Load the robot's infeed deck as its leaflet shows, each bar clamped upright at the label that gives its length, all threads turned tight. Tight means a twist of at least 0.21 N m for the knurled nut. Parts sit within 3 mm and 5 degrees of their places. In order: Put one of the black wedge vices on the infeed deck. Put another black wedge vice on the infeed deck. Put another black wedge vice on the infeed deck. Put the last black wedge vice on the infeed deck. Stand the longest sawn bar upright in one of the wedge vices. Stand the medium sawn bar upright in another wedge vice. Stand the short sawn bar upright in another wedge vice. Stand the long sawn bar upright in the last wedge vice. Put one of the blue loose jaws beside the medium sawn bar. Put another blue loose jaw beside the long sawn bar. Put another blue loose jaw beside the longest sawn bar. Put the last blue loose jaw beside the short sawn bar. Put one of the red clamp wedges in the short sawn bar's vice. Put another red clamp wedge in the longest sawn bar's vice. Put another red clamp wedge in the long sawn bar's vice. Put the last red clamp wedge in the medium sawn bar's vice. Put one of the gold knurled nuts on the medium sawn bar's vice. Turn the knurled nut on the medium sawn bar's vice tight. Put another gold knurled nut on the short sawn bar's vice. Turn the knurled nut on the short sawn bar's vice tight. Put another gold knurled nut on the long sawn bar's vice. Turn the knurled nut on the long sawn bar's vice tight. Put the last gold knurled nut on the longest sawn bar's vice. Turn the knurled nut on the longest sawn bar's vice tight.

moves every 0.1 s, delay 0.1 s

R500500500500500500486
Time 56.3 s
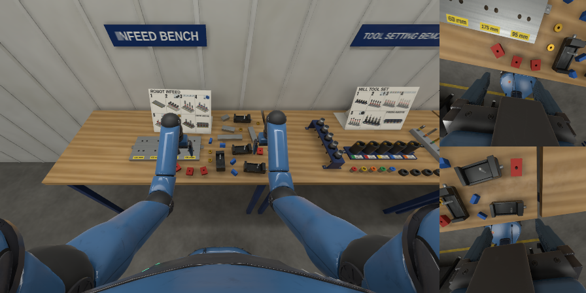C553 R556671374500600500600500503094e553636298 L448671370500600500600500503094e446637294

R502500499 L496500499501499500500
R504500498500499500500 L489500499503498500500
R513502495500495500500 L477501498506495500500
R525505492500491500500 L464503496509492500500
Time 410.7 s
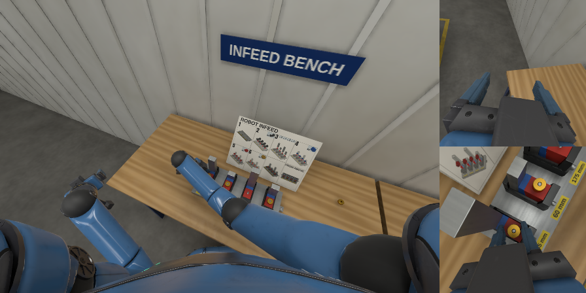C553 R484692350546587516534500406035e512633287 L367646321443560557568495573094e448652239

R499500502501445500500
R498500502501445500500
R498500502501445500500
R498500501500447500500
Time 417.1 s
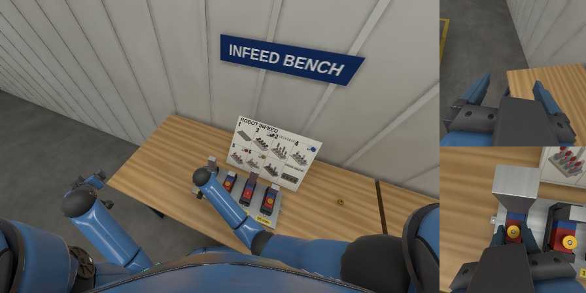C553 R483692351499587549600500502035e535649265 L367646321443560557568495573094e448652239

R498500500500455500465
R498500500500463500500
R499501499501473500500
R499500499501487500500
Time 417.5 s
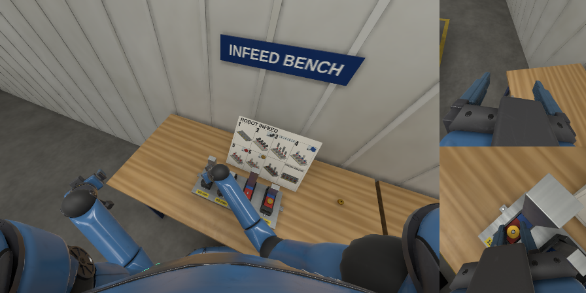C553 R482692351470587540580500559027e542651261 L367646321443560557568495573094e448652239

R500500499500496500500
hold
hold
R500500500
hold
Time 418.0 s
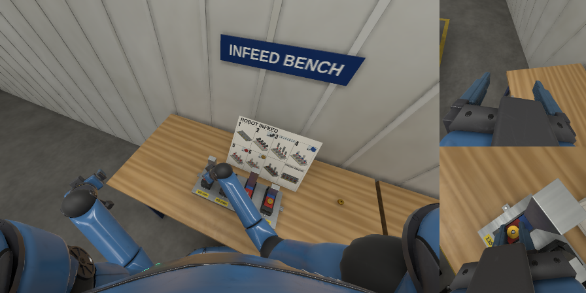C553 R482692351467586538576500565027e543651261 L367646321443560557568495573094e448652239

hold
R501500500500512500500
R501500500499524500500
R501501500499534500500
R502501500499543500500
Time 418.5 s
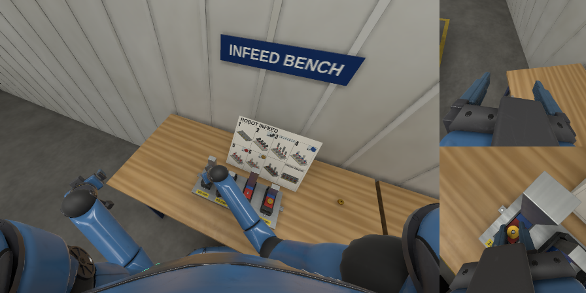C553 R482692351477587544589500545027e542651261 L367646321443560557568495573094e448652239

R502501500499548500500
R502501499499551500500
R502501499500552500500
R502501498500552500500
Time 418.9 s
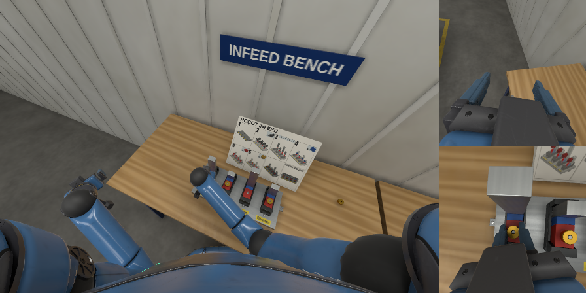C553 R483692352513587548596500473027e533648266 L367646321443560557568495573094e448652239

R501501498500552500500
R501501498499552501500
R500501497499552501500
R500501497500551500510
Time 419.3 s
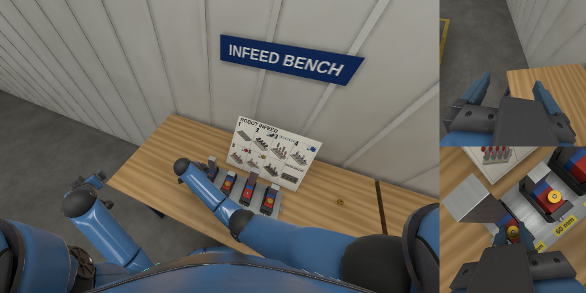C553 R484692351544587524548500412027e518639280 L367646321443560557568495573094e448652240

R499501498500543500508
R499500498499531501500
R498500500500510501500
R499500501500487500500
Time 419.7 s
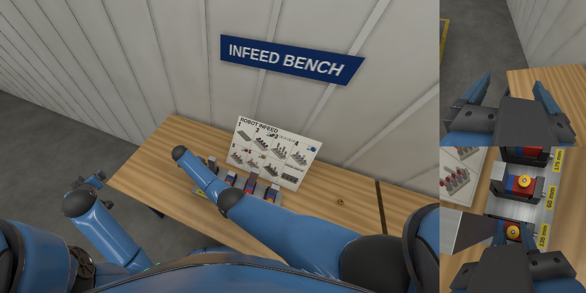C553 R484692350550587497495500400035e509627293 L367646321443560557568495573094e448652239

R500500501500467501500
R500500501500455501500
R500500501500449500500
R499500502500447500500
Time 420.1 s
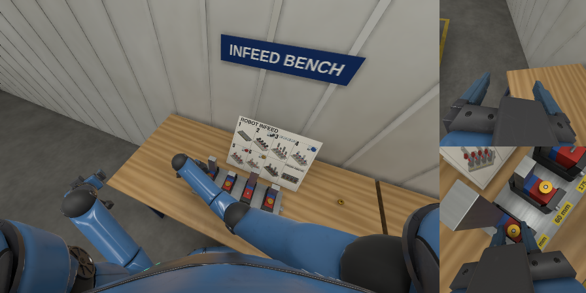C553 R484692350544587522546500411035e514635284 L367646321443560557568495573094e448652239

R499500503500447500500
R498500503501448500500
R498500502501448500500
R498500500500448500500
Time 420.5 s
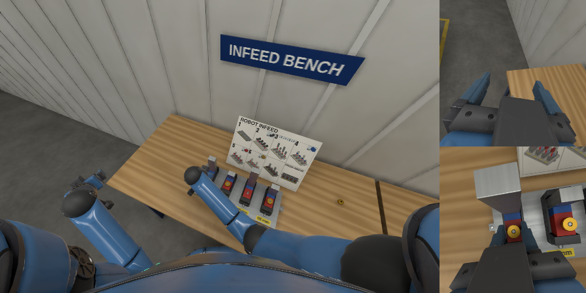C553 R483692351514587547596500471035e529647269 L367646321443560557568495573094e448652239

R498500499500450500500
R497500500501452501465
R498500500501458501500
R498500500501467500500
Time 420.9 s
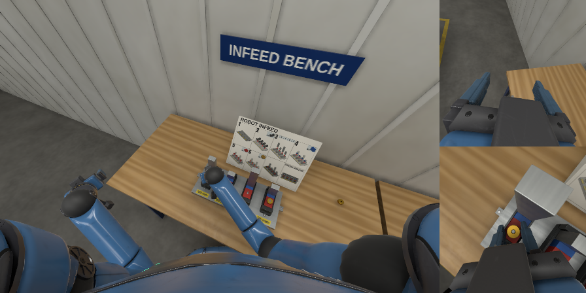C553 R482692351478587545590501543035e541651261 L367646321443560557568495573094e448652239

R499500500500486499500
R500500500500508500500
R501500501500528500500
R502500500500540499500
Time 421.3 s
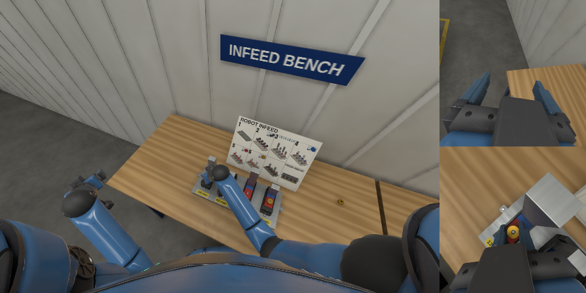C553 R482692351474587543587501550027e542651261 L367646321443560557568495573094e448652239

R502500500499547500500
R502500500499550500500
R502500499500551500500
R502500499500552500500
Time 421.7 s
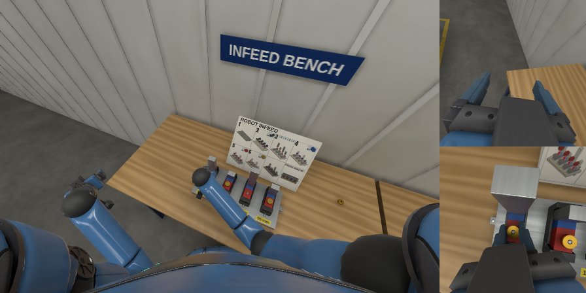C553 R483692352510587549598500481027e535649265 L367646321443560557568495573094e448652239

R502500498500553500500
R501501498500553500500
R501500498500553500500
R500500498500553501500
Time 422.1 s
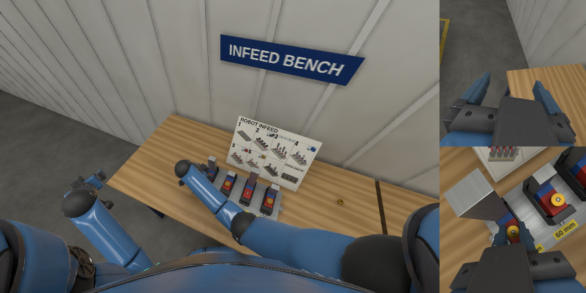C553 R484692351542587528556499417028e519641278 L367646321443560557568495573094e448652239

R500499498500548500500
R500498498500537500500
R500498499500524500500
R500498500500512500500
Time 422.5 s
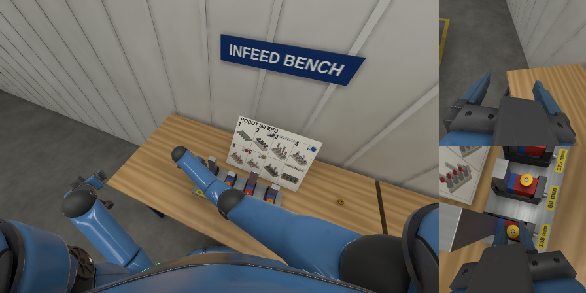C553 R484692349550587497496499400027e509627292 L367646321443560557568495573094e448652239

hold
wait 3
R500498500500500500510
R500498500500500500508
hold
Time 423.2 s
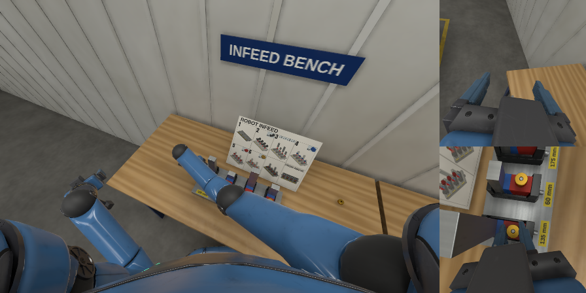C553 R484692349549587494490499400027e508625295 L367646321443560557568495573094e448652239

hold
hold
hold
R501500499500499500500
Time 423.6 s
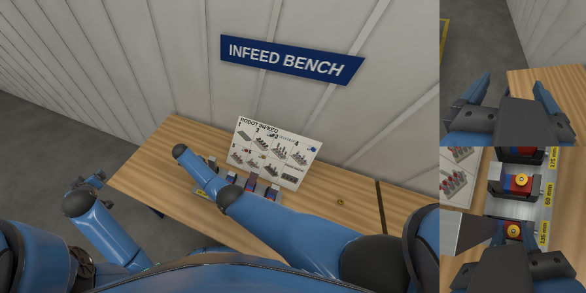C553 R484692350549587495490499400035e508625295 L367646321443560557568495573094e448652239

R500500500500489500500
R500500501500477500500
R500499502501463500500
R500499502501451500500
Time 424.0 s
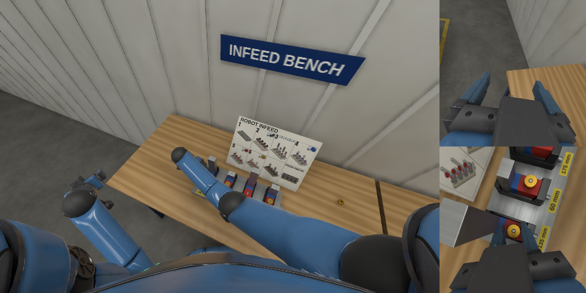C553 R484692350549587507515499401035e510629291 L367646321443560557568495573094e448652239

R500500501500445500500
R499500502500444500500
R498500502501444500500
R498500502501444500500
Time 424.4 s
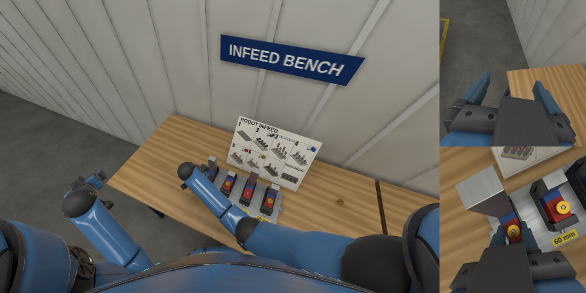C553 R483692351528587540583500444035e523643274 L367646321443560557568495573094e448652239

R498501501500447500500
R498500501500450500465
R497500500501456500500
R498500499501466500500
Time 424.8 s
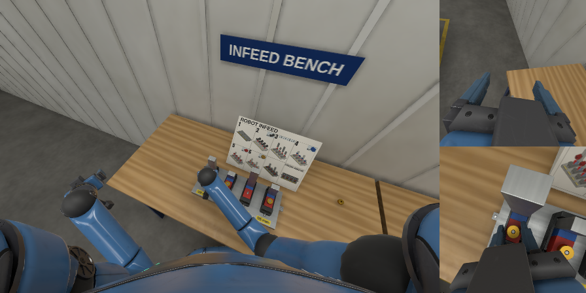C553 R482692351490587548598500519035e538650263 L367646321443560557568495573094e448652239

R499500500500485500500
R500500500500509500500
R501501501500530500500
R502501500499542500500
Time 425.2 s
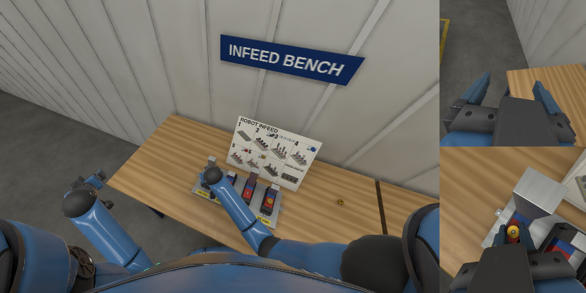C553 R482692351486587548596500527028e540650261 L367646321443560557568495573094e448652239

R502500500499549500500
R502500499500553500500
R502500499500556500500
R502500498500557500500
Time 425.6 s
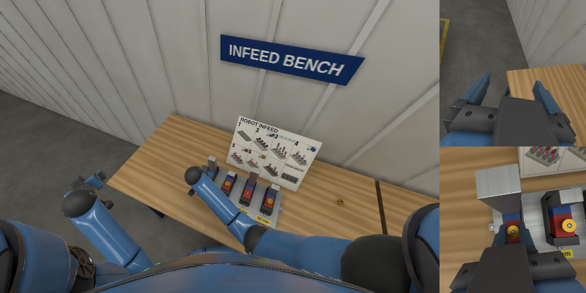C553 R483692351523587544589500454027e529647269 L367646321443560557568495573094e448652239

R501499498500557500500
R500499498500557500500
R500499498500552500500
R500498498501542500500
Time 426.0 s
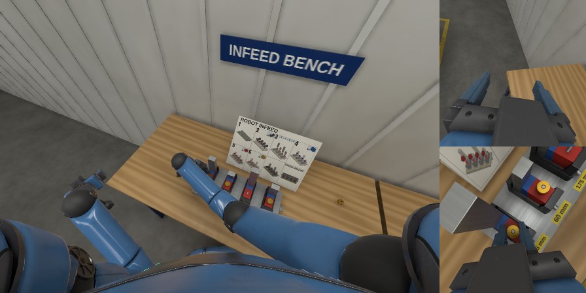C553 R484692350548587511525499403028e513634285 L367646321443560557568495573094e448652239

R500498499501528500500
R500498500500513500500
R500498500
hold
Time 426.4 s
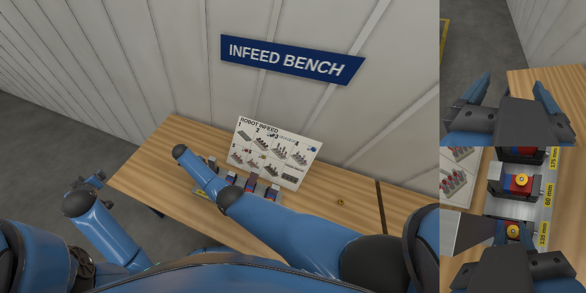C553 R484692349549587495491499400027e508625295 L367646321443560557568495573094e448652239

hold
hold
R500498500500501499510
R500498500500501499508
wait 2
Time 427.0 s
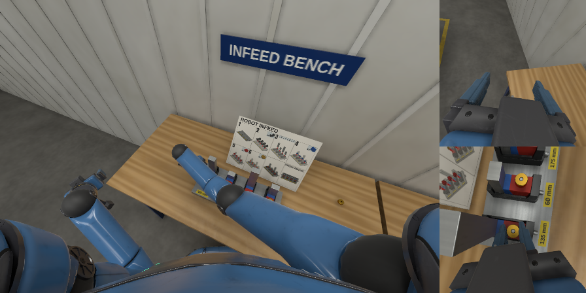C553 R484692349550587494490499400027e508625295 L367646321443560557568495573094e448652239

R501499500500500500500
R501500500500491500500
R500500501500478500500
R500501501500463501500
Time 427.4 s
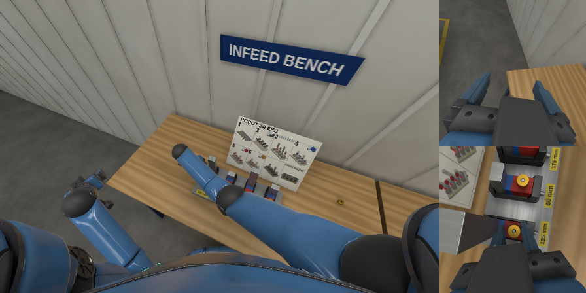C553 R484692350550587497495499400035e508626294 L367646321443560557568495573094e448652239

R500500501500451501500
R500500501501446500500
R499500502501444500500
R498501502501444500500
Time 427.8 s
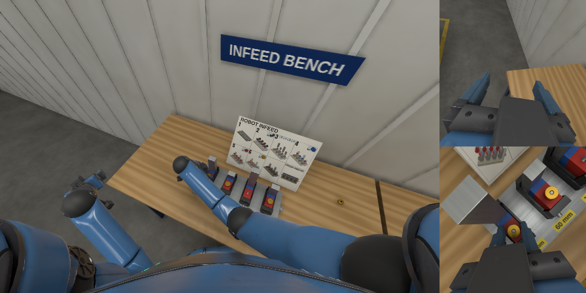C553 R484692351540587529559500419035e519640279 L367646321443560557568495573094e448652239

R498501502501444500500
R497500501500446500500
R497500501500449500500
R498500500501456500465
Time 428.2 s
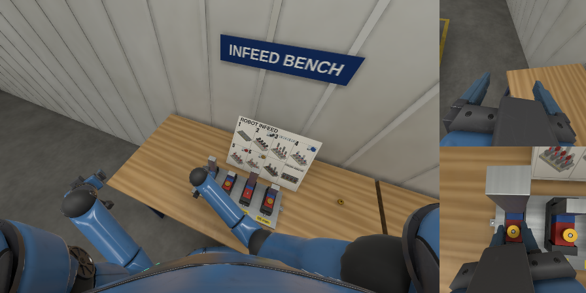C553 R483692351505587549600500490035e535649265 L367646321443560557568495573094e448652239

R499500499501465500500
R499500500
R500500500500507500500
R501500500500528500500
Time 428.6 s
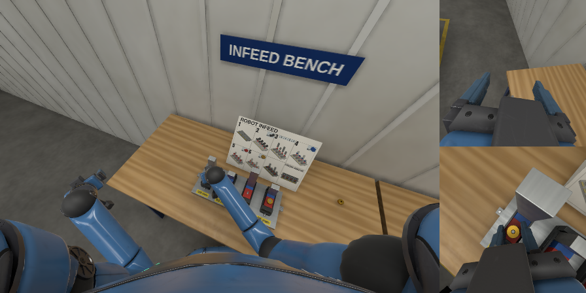C553 R482692351480587546592501539035e541651261 L367646321443560557568495573094e448652239

R502500500499541499500
R502500500499548500500
R502500500500552500500
R502500499500555500500
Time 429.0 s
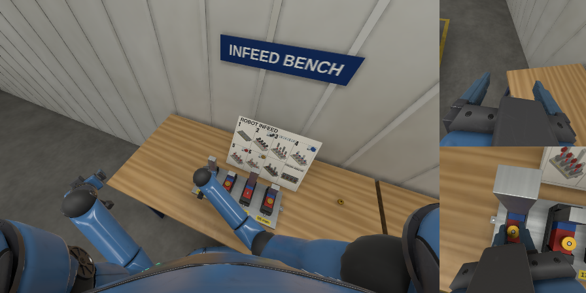C553 R483692352508587549599500485028e534649266 L367646321443560557568495573094e448652239

R502500499500557500500
R501499498500557500500
R500499497500557500500
R500499498500553500500
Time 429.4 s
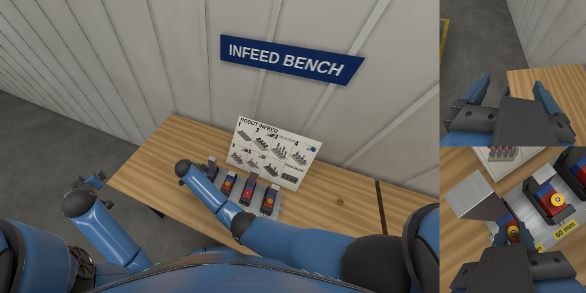C553 R484692351542587527554499416028e517639280 L367646321443560557568495573094e448652239

R500498499500543500500
R500498499501529500500
R500498500501514500500
R500498500500505500500
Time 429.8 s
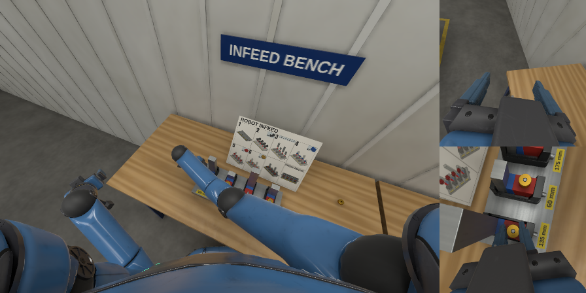C553 R484692349550587497494499400027e508626294 L367646321443560557568495573094e448652239

hold
hold
R500498500500501500510
hold
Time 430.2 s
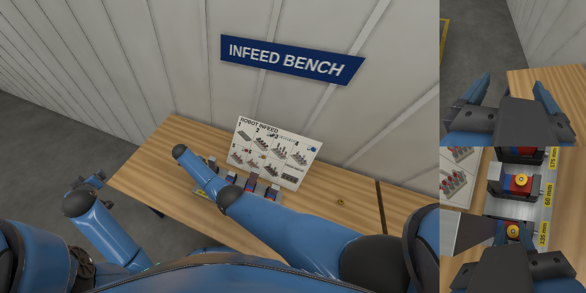C553 R484692349550587495490499400027e508625295 L367646321443560557568495573094e448652239

hold
hold
R500500499500500500500
R500500500
hold
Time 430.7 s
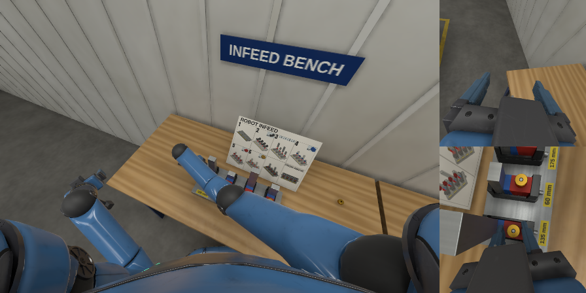C553 R484692350549587495490499401037e508625295 L367646321443560557568495573094e448652239

hold
R500497500
R498492500
R495485501504498503500
R494479502507496506500
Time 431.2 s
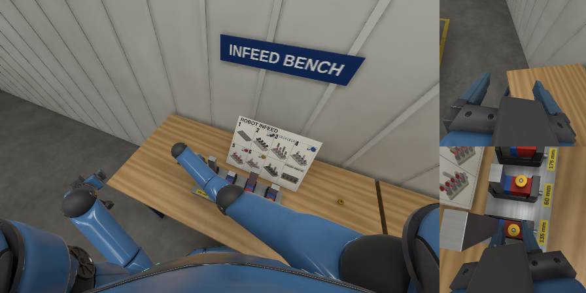C553 R483689350549587495490500400037e508625295 L367646321443560557568495573094e448652239

R497478499511495509500
R502479497513493511500
R514485488513493510500
R527490480512495508515
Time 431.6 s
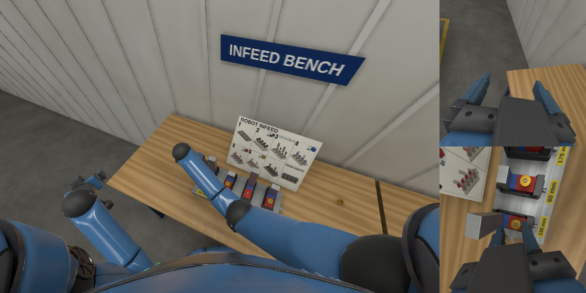C553 R483680349535593514498516401037e515635285 L367646321443560557568495573094e448652239

R540495472510498506500
R549498467507499504500
R553501464505500502500
R555502464503502500500
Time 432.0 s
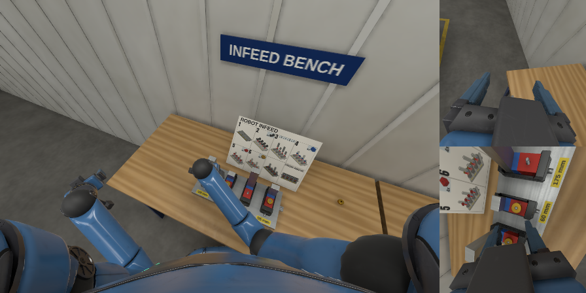C553 R501678337526592528500529404052e534648266 L367646321443560557568495573094e448652239

R557503465501503499500
R557504466499504498500
R559504467497505496500
R560503468496506495500
